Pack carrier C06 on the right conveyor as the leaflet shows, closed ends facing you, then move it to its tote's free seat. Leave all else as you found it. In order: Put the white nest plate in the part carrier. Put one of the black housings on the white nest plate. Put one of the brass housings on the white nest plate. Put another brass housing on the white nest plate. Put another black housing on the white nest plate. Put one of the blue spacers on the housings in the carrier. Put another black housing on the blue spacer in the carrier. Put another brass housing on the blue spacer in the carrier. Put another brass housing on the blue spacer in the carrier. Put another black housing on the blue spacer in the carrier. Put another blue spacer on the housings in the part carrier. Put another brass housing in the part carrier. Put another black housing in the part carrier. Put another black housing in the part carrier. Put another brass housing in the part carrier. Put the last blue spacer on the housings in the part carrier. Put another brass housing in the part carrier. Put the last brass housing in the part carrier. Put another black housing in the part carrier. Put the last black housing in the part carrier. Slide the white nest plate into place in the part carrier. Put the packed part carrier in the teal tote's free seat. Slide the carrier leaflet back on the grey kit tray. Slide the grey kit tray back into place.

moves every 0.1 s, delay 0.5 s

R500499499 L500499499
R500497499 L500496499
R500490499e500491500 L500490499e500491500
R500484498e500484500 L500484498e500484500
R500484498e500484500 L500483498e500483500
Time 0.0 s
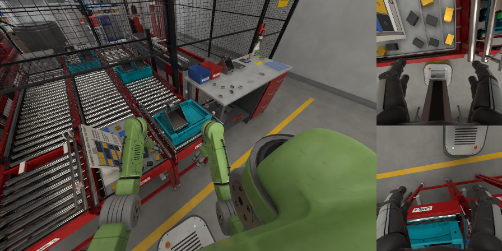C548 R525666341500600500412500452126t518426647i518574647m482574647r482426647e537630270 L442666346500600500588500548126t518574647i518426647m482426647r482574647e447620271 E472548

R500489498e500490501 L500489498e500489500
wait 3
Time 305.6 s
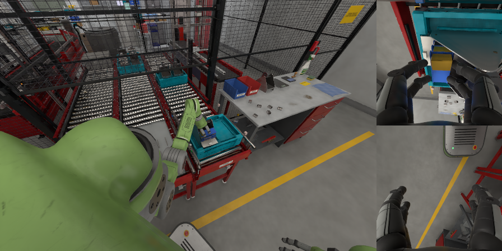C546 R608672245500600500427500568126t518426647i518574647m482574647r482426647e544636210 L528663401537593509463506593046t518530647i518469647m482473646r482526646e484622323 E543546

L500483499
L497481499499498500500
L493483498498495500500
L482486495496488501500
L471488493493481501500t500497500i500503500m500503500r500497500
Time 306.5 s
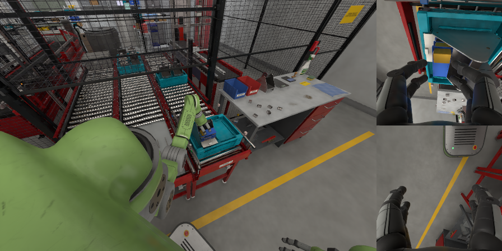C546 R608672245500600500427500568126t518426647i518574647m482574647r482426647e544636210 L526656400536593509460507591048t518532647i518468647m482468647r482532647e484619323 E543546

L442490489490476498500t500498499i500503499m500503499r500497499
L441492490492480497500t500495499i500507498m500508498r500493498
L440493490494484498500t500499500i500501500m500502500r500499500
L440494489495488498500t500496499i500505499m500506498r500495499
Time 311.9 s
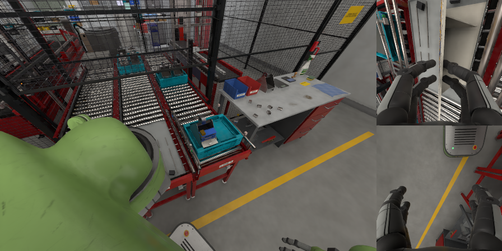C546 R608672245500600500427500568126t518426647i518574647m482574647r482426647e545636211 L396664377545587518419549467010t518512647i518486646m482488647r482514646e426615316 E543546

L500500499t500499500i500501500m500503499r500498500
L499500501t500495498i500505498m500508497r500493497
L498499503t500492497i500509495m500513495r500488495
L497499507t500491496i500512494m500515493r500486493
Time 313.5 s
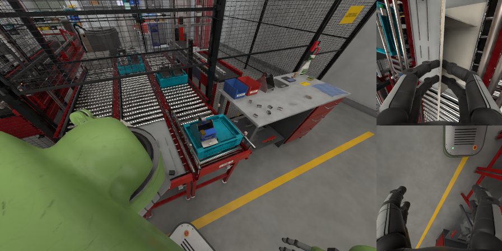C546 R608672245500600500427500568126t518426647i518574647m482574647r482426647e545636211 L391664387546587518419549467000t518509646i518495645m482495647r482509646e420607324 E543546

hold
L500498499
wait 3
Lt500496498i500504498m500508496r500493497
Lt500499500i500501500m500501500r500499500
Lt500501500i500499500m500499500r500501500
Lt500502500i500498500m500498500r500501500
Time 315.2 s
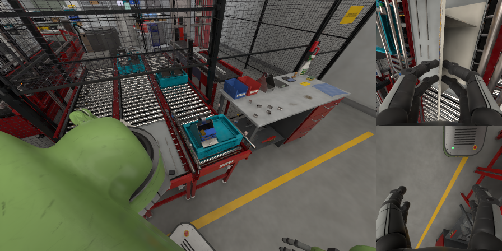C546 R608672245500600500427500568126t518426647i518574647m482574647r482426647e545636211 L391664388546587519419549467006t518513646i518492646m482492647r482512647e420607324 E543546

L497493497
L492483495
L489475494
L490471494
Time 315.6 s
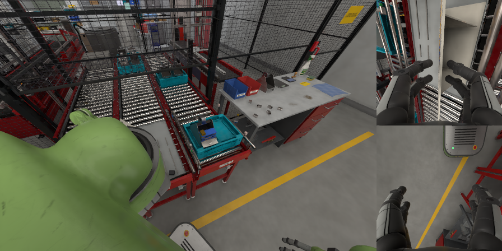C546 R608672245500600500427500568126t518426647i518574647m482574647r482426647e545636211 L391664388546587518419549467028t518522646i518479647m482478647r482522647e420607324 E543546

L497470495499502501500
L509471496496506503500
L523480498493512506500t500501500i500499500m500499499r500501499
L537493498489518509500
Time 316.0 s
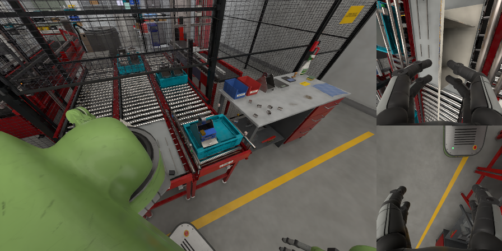C546 R608672245500600500427500568126t518426647i518574647m482574647r482426647e545636210 L389660387545587519419549467029t518522646i518478647m482477647r482522647e419605324 E543546

L547507494487522512500r500501500
L552517488487523514500
L551524480488521513500
L548527472490519511500
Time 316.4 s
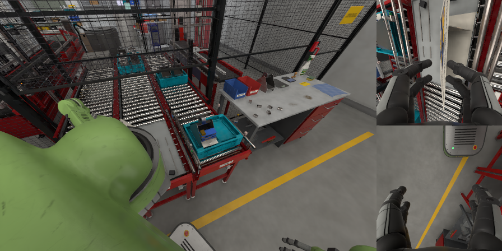C545 R608672245500600500427500568126t518426647i518574647m482574647r482426647e545636211 L389647385543589513416545470029t518522646i518478647m482477647r482522647e419598325 E543546

L543528466492515510500
L540529462494512508500
L537529460495511507500e534520463
L535530459495509506500
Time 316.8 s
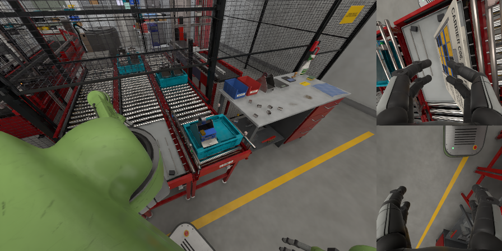C546 R608672244500600500427500568126t518426647i518574647m482574647r482426647e545636210 L408651380525596486403524493031t518523646i518477647m482476646r482523647e434596327 E543546

L532531457496508506500
L528532455496508506500e524525455
L519532455497508505500
L506532456497506504500
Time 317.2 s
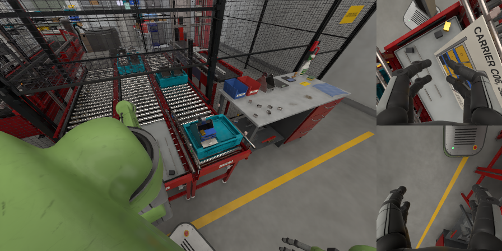C546 R608672245500600500427500568126t518426647i518574647m482574647r482426647e544636210 L424662368508596474401511510031t518523646i518477647m482476646r482523647e453606315 E543546

L490529460498504502500
L474525467499503500500
L464522474
L460521479
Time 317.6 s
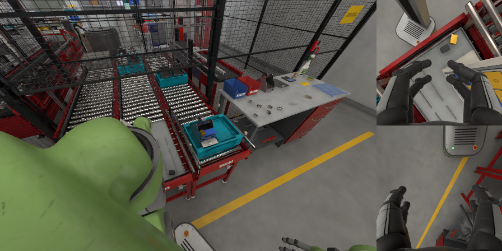C545 R608671245500600500427500568126t518426647i518574647m482574647r482426647e544635211 L438677347493595469403500524031t518523646i518477647m482476646r482523647e465615296 E543546

L464520484500500500500
L472521487500500499500
L482519491
L491514496
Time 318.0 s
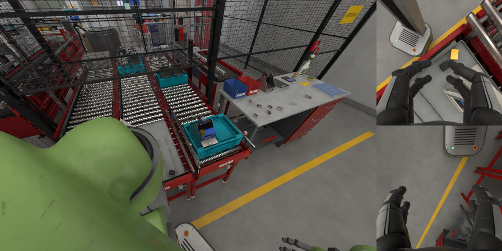C545 R608671245500600500427500568126t518426647i518574647m482574647r482426647e544635211 L432689332489594468405499530031t518523646i518477647m482476646r482523647e470622283 E543546

L497509499
L499504500
L500501499
hold
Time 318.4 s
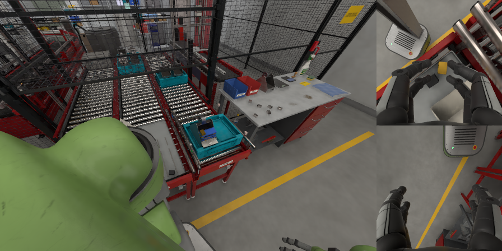C545 R608671245500600500427500568126t518426647i518574647m482574647r482426647e545635211 L418698325491594467405501530031t518523646i518477647m482476646r482523647e468626283 E543546

hold
L500500500
hold
hold
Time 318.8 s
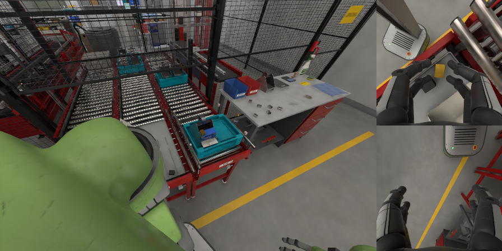C545 R608671245500600500427500568126t518426647i518574647m482574647r482426647e544635211 L416702324490594467405500530031t518523646i518477647m482476646r482523647e467628284 E543546

hold
hold
hold
L500501500
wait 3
L498501500500506500500
L496504500500511500500
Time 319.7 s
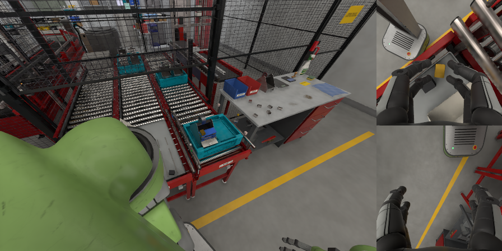C545 R608671245500600500427500568126t518426647i518574647m482574647r482426647e544635211 L416702324490594467405500530031t518523646i518477647m482476646r482523647e467628284 E543546

L497508499500508500500
L499510499500503501500
L500515499
L500518500
L500515500
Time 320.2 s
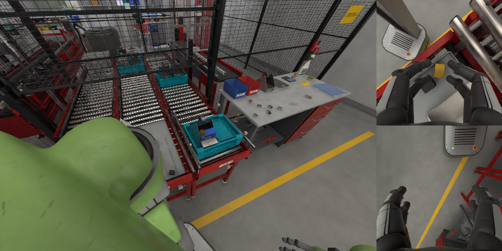C545 R608671245500600500427500568126t518426647i518574647m482574647r482426647e544635211 L416702325489594468405500531031t518523646i518477647m482476646r482523647e467628284 E543546

L499509500t500498500i500503500m500502500r500497500
L500504499t500495500i500505500m500504500r500495500
Lr500495500
Lt500495500i500505500m500504500r500495500
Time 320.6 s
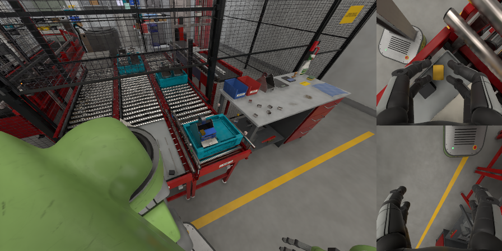C545 R608671245500600500427500568126t518426647i518574647m482574647r482426647e544635211 L415706325486594468408500540031t518523646i518477647m482476646r482523647e468630284 E543546

Lt500495500i500505500m500499500r500500499
Lt500498499i500503499m500504499r500495498
Lt500496498i500507497m500510497r500489496
Lt500493497i500512495m500516495r500484495
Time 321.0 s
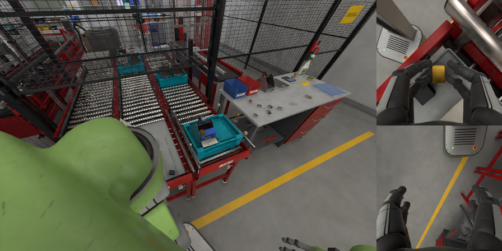C545 R608671245500600500427500568126t518426647i518574647m482574647r482426647e545635211 L415712325486594468408500540027t518522646i518479647m482478646r482521647e467632284 E543546

Lt500492497i500513495m500517494r500483494
Li500509496m500517494r500483494
Lt500498499i500504498
hold
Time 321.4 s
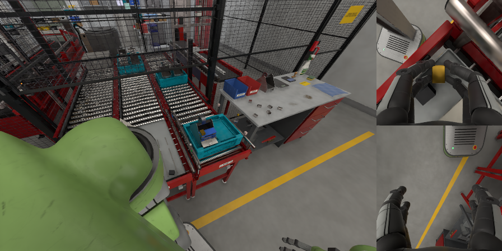C545 R608671245500600500427500568126t518426647i518574647m482574647r482426647e544635211 L415712325486594468408500540016t518516646i518484646m482478647r482520647e467632284 E543546

Lt500505502i500493503m500507498r500493498
Lt500507503i500490504m500505499r500496499
Lt500505502i500493503m500507498r500493498
Lt500497498i500503498m500514495r500486495
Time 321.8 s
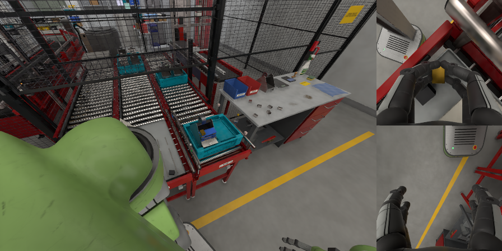C545 R608671245500600500427500568126t518426647i518574647m482574647r482426647e544635211 L415712325486594468408500540000t518509643i518495641m482479646r482518646e467632284 E543546

Lt500493497i500510496m500517494r500483494
Li500509496m500517494
Li500505498r500483494
Li500502499
Lt500502501i500498501m500513496r500488496
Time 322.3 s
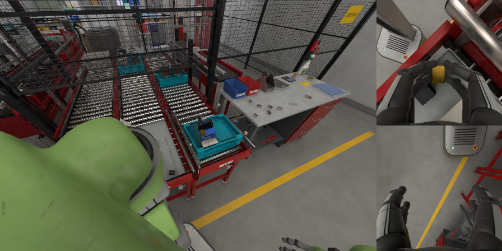C545 R608671245500600500427500568126t518426647i518574647m482574647r482426647e544635211 L415712325486594468408500540011t518515646i518488645m482478647r482519647e467632284 E543546

Lt500507503i500490504m500505499r500496499
Lt500505502i500493503m500507498r500493498
Lt500499499i500501499m500514495r500487495
Lt500494497i500509496m500517494r500483493
hold
Li500505498
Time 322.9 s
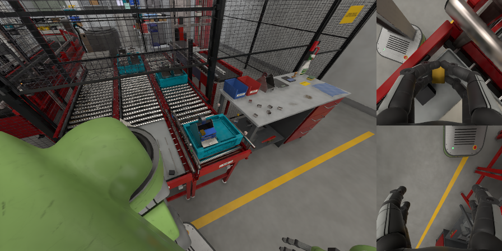C545 R608671245500600500427500568126t518426647i518574647m482574647r482426647e544635211 L415712325486594468408500540000t518510644i518494642m482479646r482518646e467632284 E543546

Li500502499
Lt500501501i500497501m500513496r500488496
Lt500507503i500490504m500505499r500496499
Lt500505502i500493503m500507498r500493498
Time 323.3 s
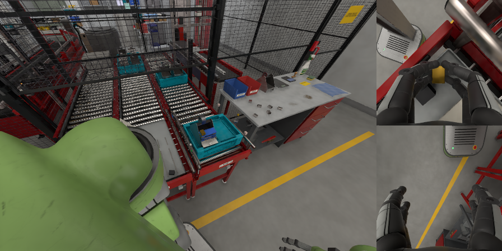C545 R608671245500600500427500568126t518426647i518574647m482574647r482426647e544635211 L415712325486594468408500540000t518510643i518494642m482479646r482518646e467632284 E543546

Lt500499500i500501500m500514496r500486496
Lt500494497i500508496m500517494r500483493
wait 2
Li500502500r500484494
Lt500499500
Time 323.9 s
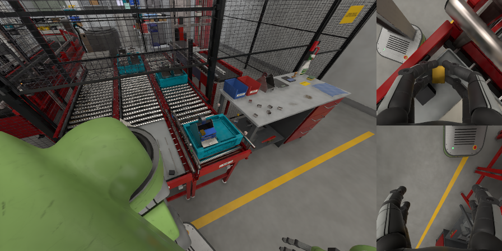C545 R608671245500600500427500568126t518426647i518574647m482574647r482426647e544635211 L415712325486594468408500540009t518514645i518489644m482479646r482519647e467632284 E543546

hold
Li500502499
hold
hold
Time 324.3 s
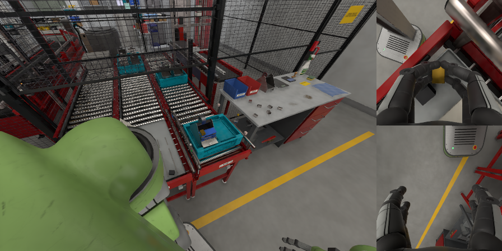C545 R608671245500600500427500568126t518426647i518574647m482574647r482426647e544635211 L415712325486594468408500540000t518509643i518496642m482479646r482518646e467632284 E543546

Lt500501501i500498501m500513496r500488496
Lt500507503i500490504m500505499r500496499
Lt500505502i500493503m500507498r500493498
Lt500499499i500501499m500514495r500487495
Lt500494497i500508496m500517494r500483494
Lt500494497
Lr500483494
hold
Lt500499500
L500498499t500505502i500493503m500507498r500493498
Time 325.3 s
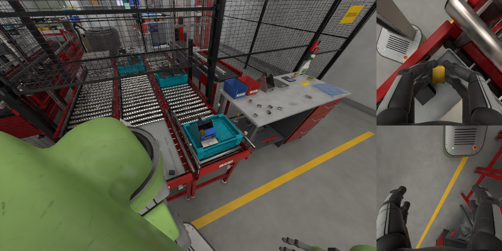C545 R608671245500600500427500568126t518426647i518574647m482574647r482426647e544635211 L415712325486594468408500540009t518514645i518489644m482479646r482519646e467632284 E543546

L500491499t500507503i500490504m500504499r500496499
L500484500t500502501i500496502m500510497r500490497
L501483500500503499500t500495498i500506497m500517494r500483493
L502484499500507500500i500509496
L504487500500514500500
L506490501500522500500i500503499r500484494
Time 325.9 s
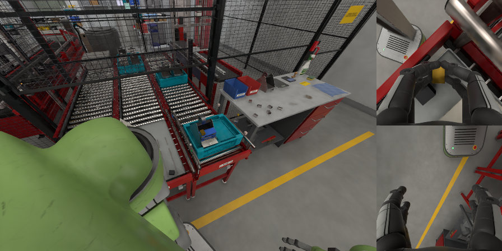C545 R608671245500600500427500568126t518426647i518574647m482574647r482426647e544635211 L415712325486594468408500540000t518510643i518495642m482479646r482519646e467632284 E543546

L507491502500528500500e511492484
L509490503500531500500t500502501i500498501m500513496r500488496
L510491504500532500500t500507503i500490504m500505499r500496499
L510493504500532500500t500505502i500493503m500507498r500493498
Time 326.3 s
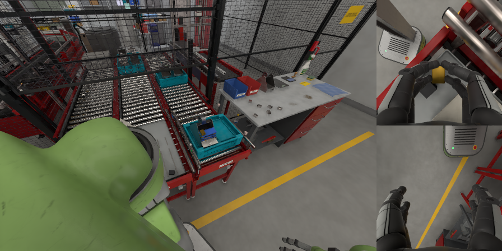C545 R608671245500600500427500568126t518426647i518574647m482574647r482426647e544635211 L416705325484594470411499545000t518509643i518494642m482479646r482518646e469630282 E543546

L510494507500532500500t500499499i500501499m500514495r500487495
L511497509500532500500t500494497i500509496m500517494r500483494e507504481
L513499510500532500500
L513500512500532500500t500497499i500505498r500483494
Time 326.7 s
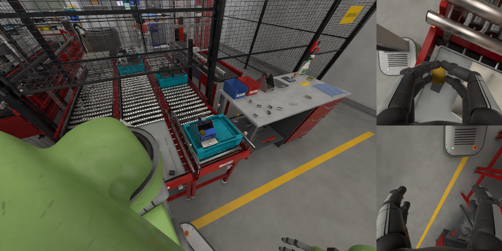C545 R608672245500600500427500568126t518426647i518574647m482574647r482426647e544636211 L419701326473594478436500576000t518509643i518495642m482479646r482518646e473627275 E543546

L513500513500531499500i500502500
L514501513500532499500t500501501i500497501m500513496r500488496
L514502512501532500500t500507503i500490504m500504499r500496499
L514502512501532500500t500503501i500496502m500510497r500490497
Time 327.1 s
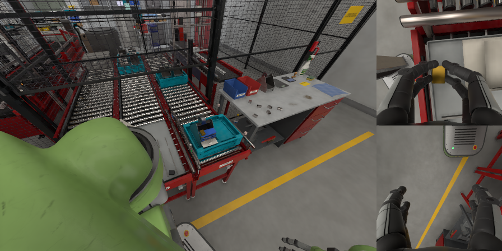C545 R608672245500600500427500568126t518426647i518574647m482574647r482426647e544636211 L422699330467594491474500597006t518512644i518491643m482479646r482519646e477626266 E543546

L515502511500532499500t500497499i500504499m500517495r500483494
L515503511500531499500t500494497i500508496m500517494
L514504510501530500500
L513504509501527500500i500503498
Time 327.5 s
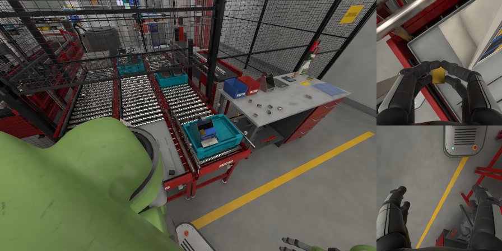C545 R608671245500600500427500568126t518426647i518574647m482574647r482426647e544635211 L429698336467594509529501596000t518509643i518495642m482479646r482518646e479625261 E543546

L510504507500522499500t500502501i500498501m500513496r500487496
L508505505500518499500t500507503i500490504m500504499r500496499
L505507503501512499500
L502508501500506500500t500501501i500498501m500510497r500489497
